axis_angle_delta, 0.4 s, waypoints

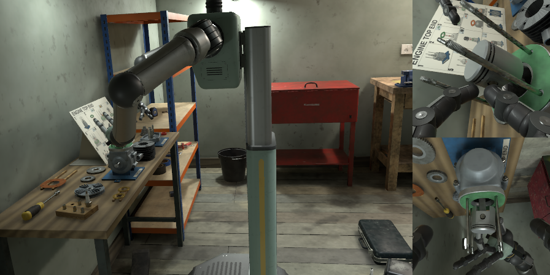R 488 -129 228, 0 71 -70, -100 0 0, 100, tips 0 -60 145, 23 102 129, 0 58 147, -23 103 129. L 492 46 186, 43 -87 -25, -55 -3 -84, 4, tips 0 12 145, 23 -101 131, 0 -10 146, -23 -103 129. Base. Camera -113 1534 596, 14 -95 -27, -99 -13 -5

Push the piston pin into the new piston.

right position: 0.0 0.0 0.0; rotation: 0.08 -0.73 -0.68 0.2; gripper: 10.0; thumb: 0.0 0.0 0.0; middle: 0.0 0.0 0.0; ring: 0.0 0.0 -0.1
left position: 0.0 2.1 0.0; rotation: 0.68 -0.54 -0.50 0.9; gripper: 0.4; thumb: 0.0 0.0 0.0; index: 0.0 -0.3 -0.3; middle: 0.0 0.0 0.1; ring: 0.0 0.0 0.0
base: 0.0 0.0 0.0
